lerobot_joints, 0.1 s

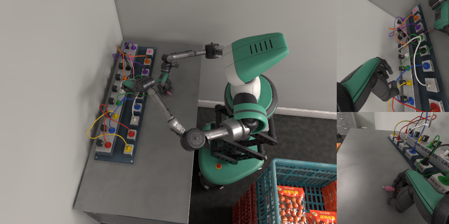R joints 44 44 -32 101 89 -75 -8, 480 -117 -1, -36 31 -88, 65 76 1, 2, tips 18 33 106, 19 58 108, 6 43 73, -10 40 65, -21 39 59. L joints 110 32 -74 79 81 -69 -21, 659 85 251, 38 20 -90, -48 87 -1, 11, tips 17 -29 106, 18 -65 108, 6 -44 74, -10 -40 66, -21 -39 59. Torso joints 191. Base. Camera 368 874 1412, 6 -51 -86, -100 -8 -2
{"right_j1.pos": 43.9, "right_j2.pos": 43.9, "right_j3.pos": -31.7, "right_j4.pos": 101.1, "right_j5.pos": 88.6, "right_j6.pos": -75.2, "right_j7.pos": -8.3, "right_grip.pos": 2, "right_thumb_x.pos": 18.0, "right_thumb_y.pos": 33.3, "right_thumb_z.pos": 106.1, "right_index_x.pos": 19.0, "right_index_y.pos": 57.6, "right_index_z.pos": 107.6, "right_middle_x.pos": 6.3, "right_middle_y.pos": 43.2, "right_middle_z.pos": 72.7, "right_ring_x.pos": -9.9, "right_ring_y.pos": 40.5, "right_ring_z.pos": 64.8, "right_little_x.pos": -21.5, "right_little_y.pos": 39.4, "right_little_z.pos": 58.8, "left_j1.pos": 109.8, "left_j2.pos": 32.0, "left_j3.pos": -74.2, "left_j4.pos": 78.7, "left_j5.pos": 81.3, "left_j6.pos": -69.1, "left_j7.pos": -21.1, "left_grip.pos": 11, "left_thumb_x.pos": 17.4, "left_thumb_y.pos": -28.6, "left_thumb_z.pos": 105.9, "left_index_x.pos": 17.7, "left_index_y.pos": -65.4, "left_index_z.pos": 107.6, "left_middle_x.pos": 6.3, "left_middle_y.pos": -43.6, "left_middle_z.pos": 74.4, "left_ring_x.pos": -9.7, "left_ring_y.pos": -40.0, "left_ring_z.pos": 66.1, "left_little_x.pos": -21.4, "left_little_y.pos": -39.2, "left_little_z.pos": 59.4, "t1.pos": 190.9, "forward.pos": 0.0, "left.pos": 0.0, "turn_left.pos": 0.0}

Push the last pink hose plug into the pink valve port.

{"right_j1.pos": 44.1, "right_j2.pos": 44.0, "right_j3.pos": -31.6, "right_j4.pos": 101.2, "right_j5.pos": 88.7, "right_j6.pos": -75.4, "right_j7.pos": -8.1, "right_grip.pos": 0, "right_thumb_x.pos": 21.0, "right_thumb_y.pos": 59.3, "right_thumb_z.pos": 88.1, "right_index_x.pos": 24.0, "right_index_y.pos": 34.6, "right_index_z.pos": 88.6, "right_middle_x.pos": 6.3, "right_middle_y.pos": 43.2, "right_middle_z.pos": 69.7, "right_ring_x.pos": -9.9, "right_ring_y.pos": 40.5, "right_ring_z.pos": 61.8, "right_little_x.pos": -20.5, "right_little_y.pos": 39.4, "right_little_z.pos": 56.8, "left_j1.pos": 109.8, "left_j2.pos": 32.1, "left_j3.pos": -74.2, "left_j4.pos": 78.7, "left_j5.pos": 81.3, "left_j6.pos": -69.1, "left_j7.pos": -21.1, "left_grip.pos": 12, "left_thumb_x.pos": 17.4, "left_thumb_y.pos": -28.4, "left_thumb_z.pos": 106.0, "left_index_x.pos": 16.9, "left_index_y.pos": -65.7, "left_index_z.pos": 107.5, "left_middle_x.pos": 6.3, "left_middle_y.pos": -43.6, "left_middle_z.pos": 73.8, "left_ring_x.pos": -9.7, "left_ring_y.pos": -40.1, "left_ring_z.pos": 65.3, "left_little_x.pos": -20.9, "left_little_y.pos": -39.0, "left_little_z.pos": 58.7, "t1.pos": 190.9, "forward.pos": -0.1, "left.pos": 0.0, "turn_left.pos": 0.0}
